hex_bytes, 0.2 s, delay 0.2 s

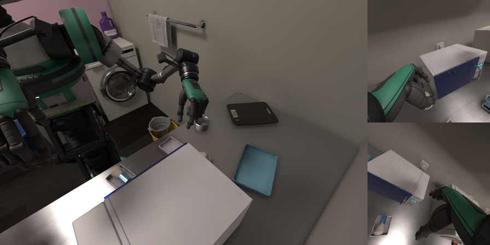R -297 231 224, -1 100 0, 52 0 -85, 96, tips 15 -12 123, 21 106 124, 4 106 125, -13 107 122, -28 104 102. L -18 356 390, -31 85 -42, -53 21 82, 23, tips 14 -20 124, 15 -73 126, 6 -43 74, -10 -40 66, -22 -39 59. Camera 568, -4 68 73, 100 6 0

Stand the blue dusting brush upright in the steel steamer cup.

80080080080080080000080080080080080080080080080080080080080080080098D8418927C7701972C16800800800800800800800800800800800800800800800
